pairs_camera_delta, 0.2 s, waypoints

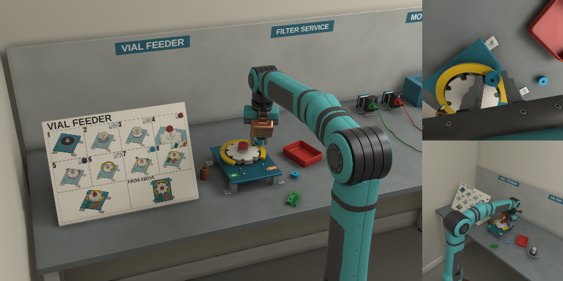R 160 -1 1749, -2 85 53, 100 4 -3, 33. Camera 1012, 2 -85 -53

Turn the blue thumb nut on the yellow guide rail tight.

position x=+0 y=+0 z=+0 rotation rx=+0.1 ry=-7.2 rz=-4.5 grip=-19
